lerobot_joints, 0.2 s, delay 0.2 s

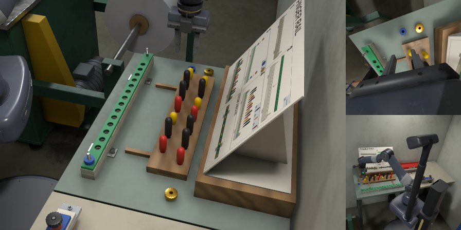R joints -17 58 58 -1 64 -50, 618 165 109, 0 -1 -100, 92 -40 0, 42. Torso joints 514. Base. Camera 389 -804 745, 15 72 -67, 99 -16 4
{"j1.pos": -16.6, "j2.pos": 58.0, "j3.pos": 58.1, "j4.pos": -0.6, "j5.pos": 64.1, "j6.pos": -49.5, "grip.pos": 38, "t1.pos": 514.1, "forward.pos": 0.0, "left.pos": 0.0, "turn_left.pos": 0.0}

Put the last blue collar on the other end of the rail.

{"j1.pos": -18.9, "j2.pos": 68.5, "j3.pos": 46.8, "j4.pos": -0.4, "j5.pos": 64.6, "j6.pos": -47.3, "grip.pos": 38, "t1.pos": 514.1, "forward.pos": -0.2, "left.pos": 0.0, "turn_left.pos": 0.0}
